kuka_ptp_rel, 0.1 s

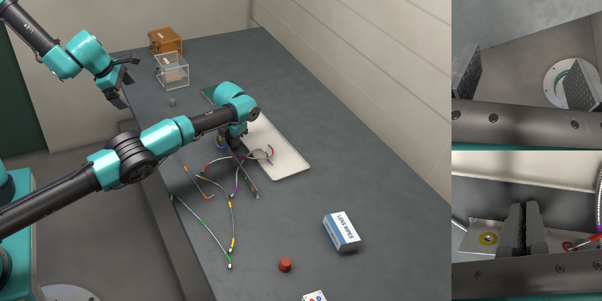R joints -17 80 23 158 -78 -8, 817 81 22, 10 -1 -99, 47 -88 6, 5. L joints -14 7 138 -69 26 -134, 499 217 194, 48 0 -88, -36 -91 -20, 94. Camera 429 -876 953, 26 68 -69, 95 -32 4

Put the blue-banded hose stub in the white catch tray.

R: PTP_REL {A1 -0.12, A2 0.30, A3 -0.54, A4 0.18, A5 -0.15, A6 -5.11}
R: GRIP(0.5)
